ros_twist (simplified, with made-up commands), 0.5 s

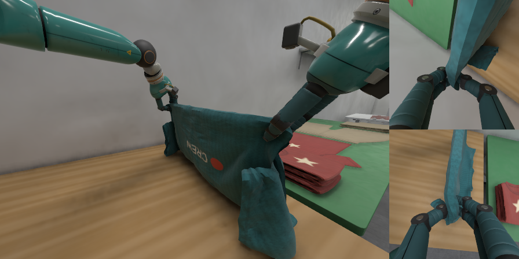R 448 -47 231, 41 41 -82, 82 -56 13, 0, tips 0 -9 146, 12 5 147, -12 4 148. L 751 279 232, 69 -2 -72, -65 42 -63, 0, tips 0 8 145, 12 -5 148, -12 -5 147. Base. Head 15 15. Camera 198 24 294, 93 25 -26, 26 -97 0

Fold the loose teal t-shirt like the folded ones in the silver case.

right_twist: {linear: {x: 0.003, y: -0.002, z: 0.000}, angular: {x: 0.00, y: 0.00, z: 0.00}}
right_gripper: {position: 0.000}
right_thumb: {thumb_x: 0.000, thumb_y: 0.000, thumb_z: 0.000}
right_index: {index_x: 0.000, index_y: 0.000, index_z: 0.000}
right_middle: {middle_x: 0.000, middle_y: 0.000, middle_z: 0.000}
left_twist: {linear: {x: 0.004, y: -0.002, z: 0.000}, angular: {x: 0.00, y: 0.00, z: 0.02}}
left_gripper: {position: 0.000}
left_thumb: {thumb_x: 0.000, thumb_y: 0.000, thumb_z: 0.000}
left_index: {index_x: 0.000, index_y: 0.000, index_z: 0.000}
left_middle: {middle_x: 0.000, middle_y: 0.000, middle_z: 0.000}
cmd_vel: {linear: {x: -0.003, y: 0.005}, angular: {z: 0.000}}
head: {pan: 0.00, tilt: 0.00}
